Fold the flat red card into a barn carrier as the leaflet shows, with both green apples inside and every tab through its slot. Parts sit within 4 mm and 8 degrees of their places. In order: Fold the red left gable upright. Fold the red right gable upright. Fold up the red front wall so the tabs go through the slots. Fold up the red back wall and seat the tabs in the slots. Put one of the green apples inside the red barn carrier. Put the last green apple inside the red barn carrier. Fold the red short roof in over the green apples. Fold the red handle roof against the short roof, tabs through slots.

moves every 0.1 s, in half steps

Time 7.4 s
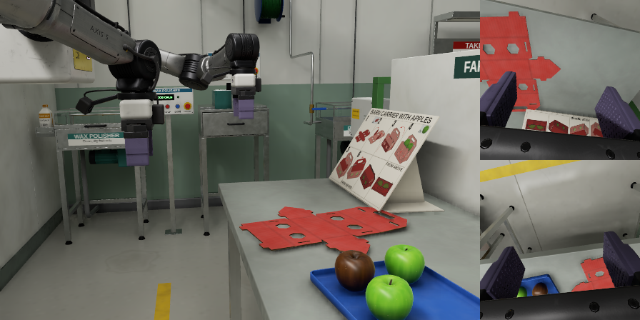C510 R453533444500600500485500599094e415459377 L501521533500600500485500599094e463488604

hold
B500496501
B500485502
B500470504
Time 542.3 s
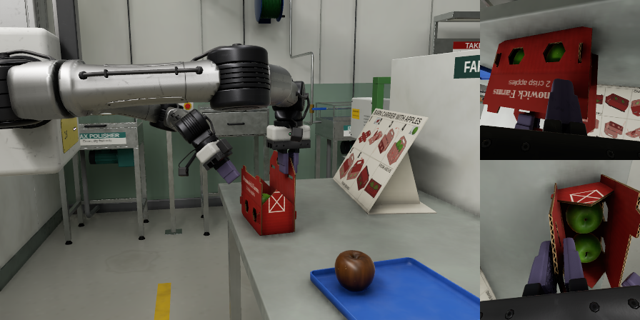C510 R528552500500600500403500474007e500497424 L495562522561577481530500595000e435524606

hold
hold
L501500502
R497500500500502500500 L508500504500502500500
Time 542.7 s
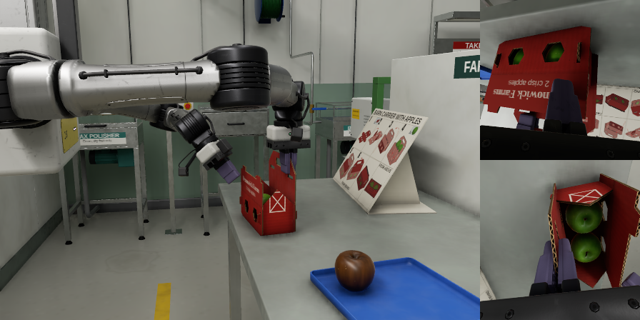C510 R528552500500600500403500474002e500497424 L495562522561577481530500595000e435524606

R496500498500504497500 L516500508
R493500498501504492500 L518502506500502500500
R492500499503502488500 L515504506
R489500499503500485500e498484481 L515506503
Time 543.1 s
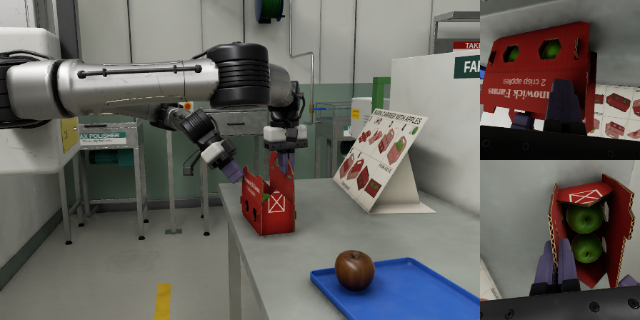C510 R527552500506600501403506476002e500496422 L498562523561577479531501595000e435524606

R488500497505498481500 L515508503
R485502497505498478500 L515510503
R482502496506498475500 L517512505
R482504496506498475500 L515516503
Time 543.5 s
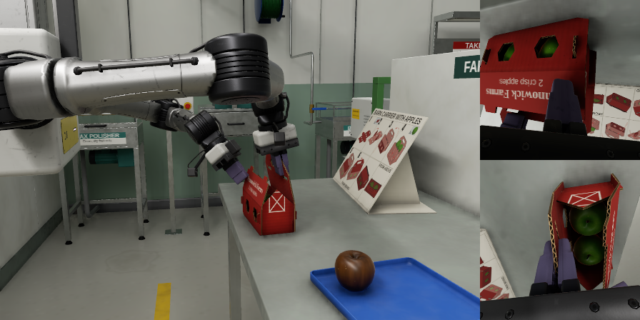C510 R525552499521598505405521477002e500493417 L501563524561576479531501595000e436524606

R482504496506498475500 L514518504
R483504498505496478500 L512518503
R485504497504496479500 L508518501
R488506497504496482500 L504518502
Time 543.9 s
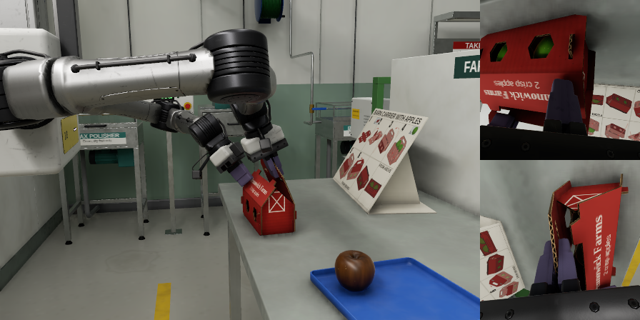C510 R522553499538592509411539479002e500493414 L504564524562576479531500595000e436525605

R488506497503498485500 L503516500
R492504499503498490500 L500514500
hold
R497500500
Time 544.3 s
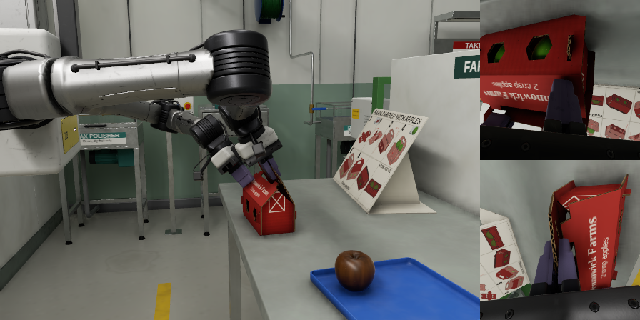C510 R520554498547587511415549480002e500493414 L505565525562576479531500595000e436525605

hold
hold
R493502498501498494500
R490504497503496488500
R490506497503496485500e500500500
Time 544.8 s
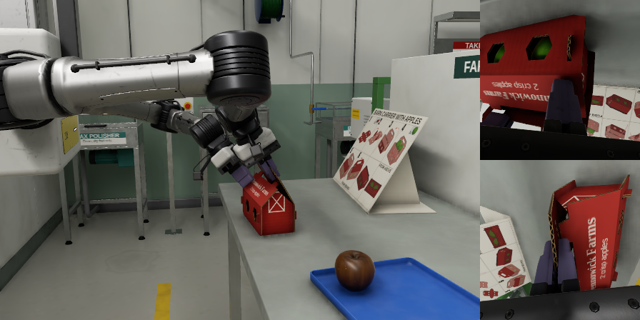C510 R520555498551585512417553481002e500494414 L505565525562576479531500595000e436525605

R490504497503496488500e500496503
R493502498502498493500
R494502499500498497500
hold
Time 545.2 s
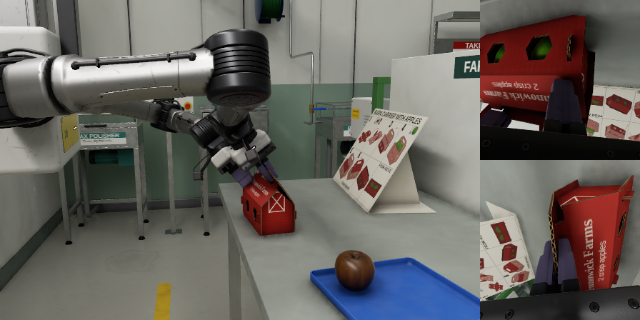C510 R519555498557581513421558481002e500493414 L505565525562576479531500595000e436525605

R497500500
hold
hold
R493504498501496492500
R489506499505496483500
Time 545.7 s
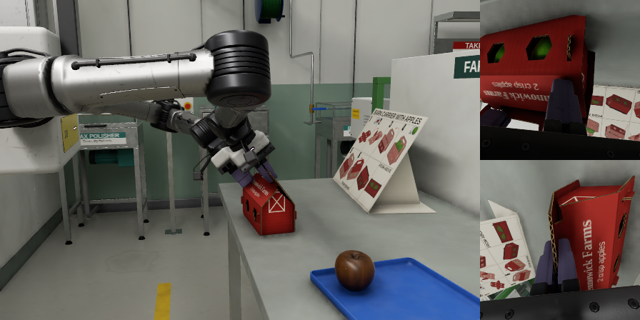C510 R518556498560579514424562482002e500494414 L505565525562576479531500595000e436525605

R488508497505498481500
R489508496504498482500
R490508497503498485500
R490506497503498488500
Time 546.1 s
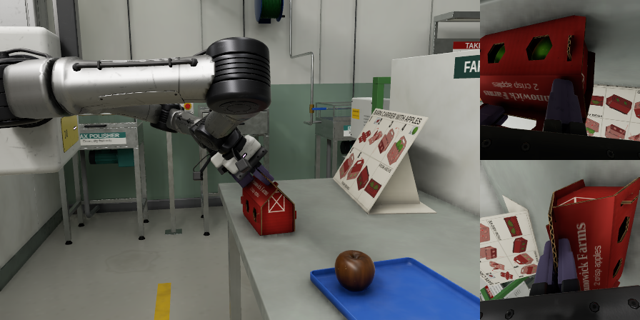C510 R517557497569571516431571484002e500496414 L505565525562576479531500595000e436525605

R493506498503498490500
R494506499501498494500
R497506500501496494500
R497506500500496497500
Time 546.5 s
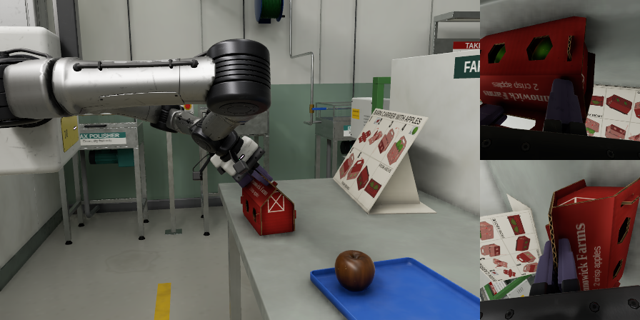C510 R516557497571568517434573485002e500497414 L504565524562576479531500595000e436525605

R500504500498498501500 L498506501
R503502500498498507500 L494502502
L492502503
hold
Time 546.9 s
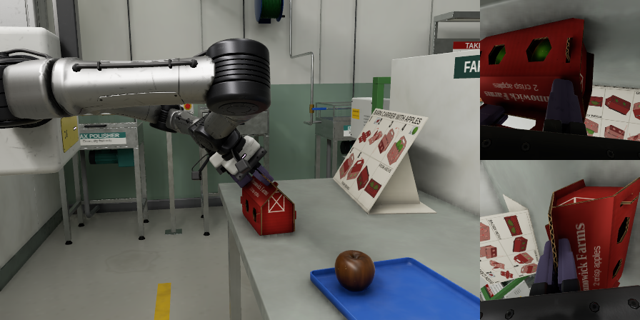C510 R516557497569570517432571484002e500497414 L503565525561577480531500595000e436525606

R499500498498498501500
hold
hold
R500500500500500500515
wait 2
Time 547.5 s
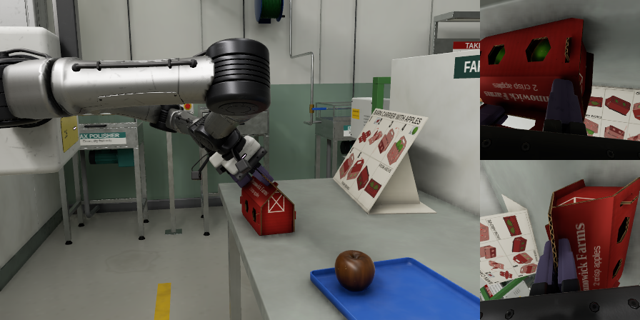C510 R516557497569571517431571483002e500497414 L503565525561577480531501595000e436525606

hold
hold
hold
R497498500 L498498501
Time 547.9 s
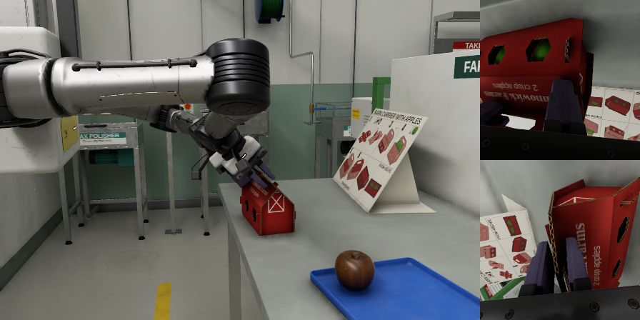C510 R516557497569571517431571483017e500497414 L503565525561577480531501595000e436525606

R489490499 L490486503
R478478495500500500540 L475472510500500500540
R464462487500500500540e497470492 L454460529500500500540
R455450475500500500540 L436456545500500500540
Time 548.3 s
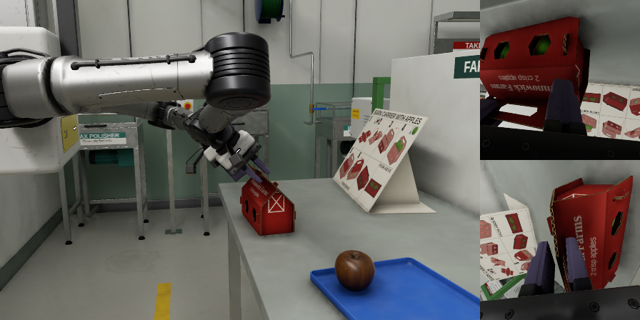C510 R513554496569571517431571483017e499493413 L500561526561577480531501595000e432522610

R466452450500500500540 L427456555500500500540e430462553
R486460427500500500540 L428460557500500500540
R500470413498500501535 L443472545500500500540
R503476416 L462482530500500500537
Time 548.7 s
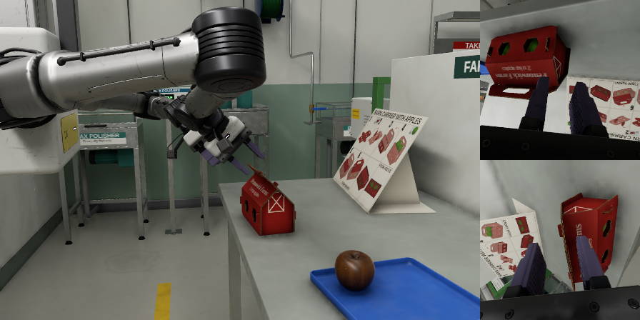C510 R507544484569570517432571483039e496487398 L485552538561576480531500595027e416515620

R502482435 L481492515
R503488459
R502494480
hold
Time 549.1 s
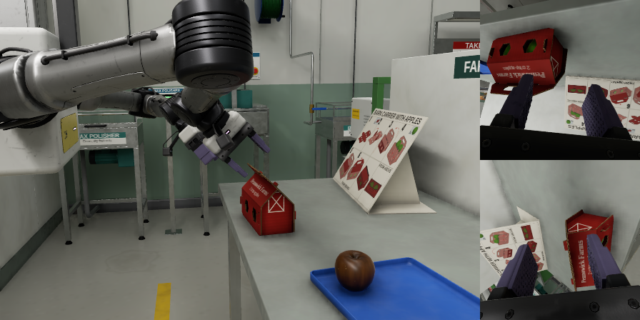C510 R508540472568571517431570483060e492486387 L481551541561576480531500595060e413514622

R500500500
hold
hold
hold
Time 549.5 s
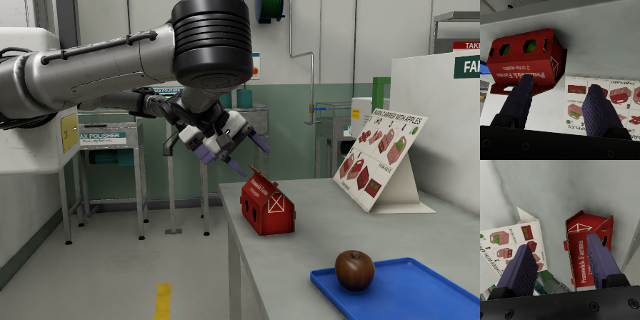C510 R508540472568571517431570483060e492486387 L481551541561576480531500595060e413514622

hold
hold
hold
hold
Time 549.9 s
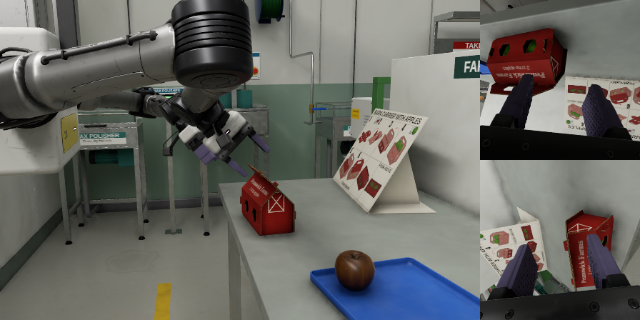C510 R508540472568571517431570483060e492486387 L481551541561576480531500595060e413514622

done
